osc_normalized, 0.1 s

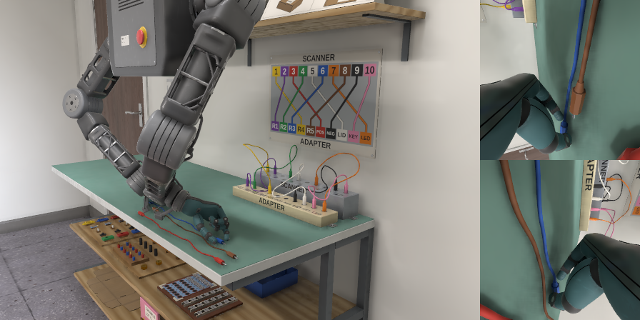R 86 -115 11, -4 -82 -57, 100 -5 0, 12, tips 14 28 124, 15 67 126, 7 43 74, -10 40 66. L 91 311 11, -1 83 -56, -100 -1 1, 12, tips 14 -27 124, 15 -66 125, 6 -43 74, -10 -40 66. Base. Camera -510 -971 444, 60 77 -20, 79 -61 0

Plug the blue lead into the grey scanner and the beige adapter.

[0.000, 0.000, 0.000, 0.000, 0.000, 0.000, 0.78, 0.000, 0.000, 0.000, 0.005, -0.006, 0.001, 0.000, 0.000, 0.000, 0.000, 0.000, 0.000, -0.003, -0.002, 0.002, 0.000, 0.000, 0.000, 0.76, 0.000, 0.000, 0.000, 0.000, 0.000, 0.000, 0.000, 0.000, 0.000, 0.000, 0.000, 0.000, 0.000, 0.000, 0.000]
